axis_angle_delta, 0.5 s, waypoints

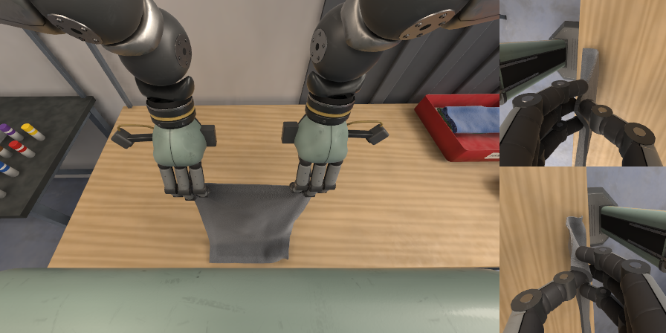R 306 -107 1165, -23 0 -97, -97 -2 23, 0, tips 0 -5 143, 23 2 145, 0 12 148, -23 2 144. L 301 106 1162, -24 0 -97, 97 0 -24, 1, tips 0 5 143, 23 -4 145, 0 -13 148, -23 -5 144. Base. Head 0 57. Camera 124 0 1509, 54 0 -84, 0 -100 0

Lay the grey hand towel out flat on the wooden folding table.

right position: 13.8 0.1 -13.6; rotation: -0.01 -1.00 -0.01 12.3; thumb: 0.0 0.6 -0.3; index: 0.0 0.1 0.0; middle: 0.0 -1.0 -0.4; ring: 0.0 0.0 0.0
left position: 13.6 0.0 -13.6; rotation: -0.01 -1.00 0.01 12.3; gripper: 0.0; thumb: 0.0 -0.6 -0.3; index: 0.0 0.0 0.0; middle: 0.0 1.0 -0.3
base: 0.0 0.0 0.0
